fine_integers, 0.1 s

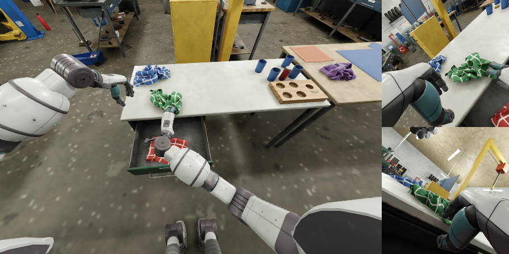R 691 69 793, 69 -19 -70, 68 -18 71, 46, tips 21 26 153, 30 92 155, 6 92 155. L 697 283 973, 0 1 -100, -94 34 0, 51, tips 21 -22 153, 30 -93 155, 6 -93 154. Base. Camera 179 -7 1444, 55 -5 -84, -9 -100 0
69052,6894,79277,19330,14873,6188,4615,2138,2553,15333,2980,9222,15472,591,9194,15451,69701,28261,97307,-18014,25658,31,5063,2102,-2216,15335,2980,-9319,15491,587,-9320,15443,0,0,0

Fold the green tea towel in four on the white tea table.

68359,7048,79173,19353,14889,6160,4468,2129,2472,15331,2979,9052,15455,592,9095,15378,69710,28266,97317,-18013,25657,30,5058,2103,-2228,15336,2982,-9380,15517,557,-9352,15383,6,-17,0
